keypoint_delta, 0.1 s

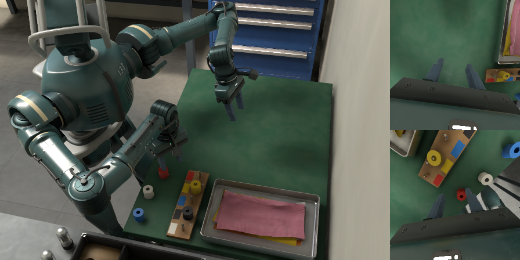R -129 984 856, 0 100 0, -81 0 -58, 49. L 85 922 1010, 23 96 -13, -48 -1 -88, 54. Base. Camera 1076, -4 70 71, 100 6 0

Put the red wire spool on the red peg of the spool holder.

R484511512499500500500500499 L500501500 B500500500
